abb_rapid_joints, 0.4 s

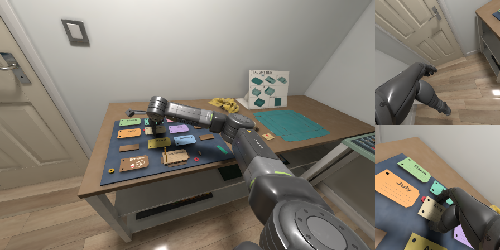R joints 87 44 -76 91 46 -80 68, 635 -257 25, 1 0 -100, 94 -35 1, 53, tips 15 13 124, 24 81 125, 6 81 125, -10 40 62, -21 39 56. L joints 134 85 -79 105 92 -98 20, 405 450 288, 0 0 -100, -100 0 0, 96, tips 15 12 123, 21 -106 124, 4 -106 125, -13 -107 122, -28 -104 102. Torso joints 176. Base. Head -38 30. Camera 153 -54 469, 59 -53 -61, -60 -79 11
T_ROB_R: MoveAbsJ [87.2,43.9,-76.0,91.3,46.1,-79.9,68.1], vmax, fine, tool0;
T_ROB_R: g_MoveTo 53.1;
T_ROB_R: Set_thumb [15.2,12.8,124.5];
T_ROB_R: Set_index [23.7,80.8,125.3];
T_ROB_R: Set_middle [5.9,81.0,124.9];
T_ROB_R: Set_ring [-9.6,40.0,62.1];
T_ROB_R: Set_little [-20.5,39.0,56.1];
T_ROB_L: MoveAbsJ [134.3,85.3,-78.8,105.2,92.1,-98.4,20.1], vmax, fine, tool0;
T_ROB_L: g_MoveTo 96.0;
T_ROB_L: Set_thumb [15.1,12.0,123.1];
T_ROB_L: Set_index [21.1,-105.7,124.2];
T_ROB_L: Set_middle [4.0,-106.2,125.3];
T_ROB_L: Set_ring [-12.5,-106.9,121.5];
T_ROB_L: Set_little [-28.1,-104.4,102.2];
Set_torso [176.0];
Set_base [0.0,0.0,0.0];
Set_head [-37.7,30.2];

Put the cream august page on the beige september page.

T_ROB_R: MoveAbsJ [90.8,47.4,-74.2,98.6,49.7,-86.1,68.8], vmax, fine, tool0;
T_ROB_R: g_MoveTo 37.9;
T_ROB_R: Set_thumb [16.1,29.7,122.5];
T_ROB_R: Set_index [23.4,70.2,124.5];
T_ROB_R: Set_middle [5.5,71.5,123.2];
T_ROB_R: Set_ring [-9.5,39.9,58.0];
T_ROB_R: Set_little [-20.6,39.5,52.9];
T_ROB_L: MoveAbsJ [134.3,85.4,-78.8,105.2,92.1,-98.4,20.1], vmax, fine, tool0;
